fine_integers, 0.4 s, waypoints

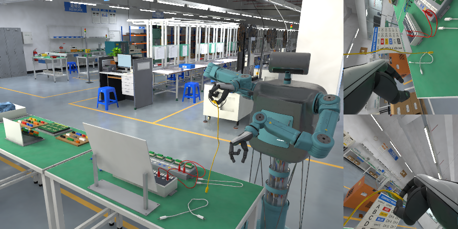R 571 -100 516, 63 -17 -76, 73 -19 65, 0, tips 17 35 106, 19 56 108, 7 44 63. L 543 58 261, 41 40 -82, -70 71 0, 15, tips 15 -26 124, 16 -68 125, 7 -44 74. Base. Camera 1548 744 832, -62 -73 -28, -76 65 1
57059,-10009,51633,19967,15332,5675,0,1731,3537,10585,1853,5626,10786,663,4450,6295,54273,5795,26113,-9777,23674,3032,1453,1450,-2619,12432,1553,-6784,12549,654,-4361,7413,0,0,0

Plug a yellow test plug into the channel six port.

57012,-9955,56673,18254,14010,7110,0,1968,5169,9599,2197,4048,9737,665,4456,6293,52712,-410,24015,-9771,23665,3048,1433,1496,-2629,12485,1548,-6762,12548,650,-4374,7424,1,-26,-1
